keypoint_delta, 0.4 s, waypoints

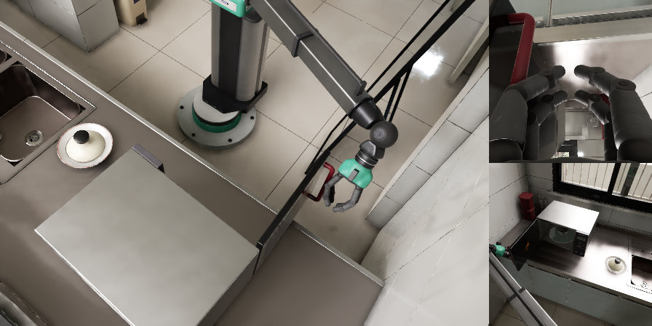R 342 1076 522, -40 79 -47, 76 0 -65, 10, tips 18 -13 147, 18 12 147, -18 13 146, -18 -12 147. Camera 1210, 6 85 52, 100 -7 0

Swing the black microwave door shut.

R443500543499500499507500494t500500500i500500500m500500500r500500500
